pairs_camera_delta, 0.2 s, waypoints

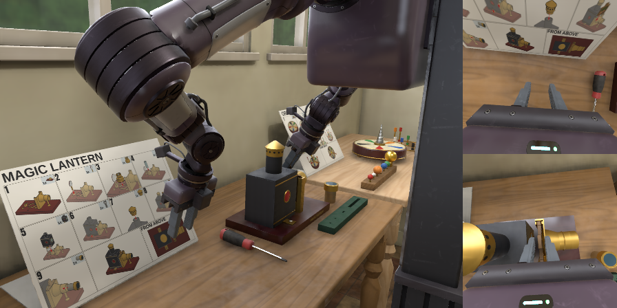R 174 35 1188, -41 76 50, 59 -19 78, 20. L -107 155 823, -26 86 44, 59 -21 78, 37. Base. Camera 1292, 2 -97 -25

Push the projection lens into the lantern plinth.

R: position x=+11 y=-13 z=-10 rotation rx=+0.3 ry=+0.2 rz=+0.6 | L: position x=+0 y=+0 z=+0 rotation rx=+0.1 ry=+0.0 rz=-0.1 | base forward=+0 left=+0 turn_left=+0.0
